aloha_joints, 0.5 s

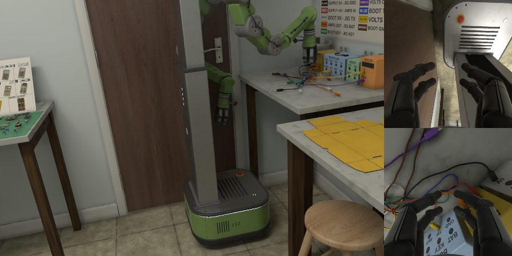R joints -23 21 19 78 130 140 103, 551 21 923, 11 11 -99, 66 74 16, 22, tips 19 -19 146, 18 19 147, -18 19 146, -18 -19 146. L joints -9 -45 10 89 159 81 -105, 56 192 600, -25 0 -97, 0 -100 0, 50, tips 18 33 146, 18 -33 146, -18 -33 146, -18 33 146. Torso joints 742. Base. Camera -407 -1714 1305, 14 93 -35, 98 -19 -10
[-0.153, -0.793, 0.174, 1.561, 2.781, 1.409, -1.838, 0.40, 0.018, 0.033, 0.146, 0.018, -0.033, 0.146, -0.018, -0.033, 0.146, -0.018, 0.033, 0.146, -0.405, 0.359, 0.333, 1.355, 2.265, 2.444, 1.791, 0.17, 0.019, -0.019, 0.146, 0.018, 0.019, 0.147, -0.018, 0.019, 0.146, -0.018, -0.019, 0.146, 0.742, 0.000, 0.000, 0.000]

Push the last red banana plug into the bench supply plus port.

[-0.150, -0.792, 0.175, 1.561, 2.779, 1.410, -1.841, 0.40, 0.018, 0.033, 0.146, 0.018, -0.033, 0.147, -0.018, -0.033, 0.147, -0.018, 0.033, 0.147, -0.225, 0.145, 0.296, 1.678, 2.253, 2.322, 2.364, 0.18, 0.019, -0.019, 0.147, 0.018, 0.019, 0.147, -0.018, 0.019, 0.147, -0.018, -0.019, 0.146, 0.742, 0.000, 0.000, 0.000]
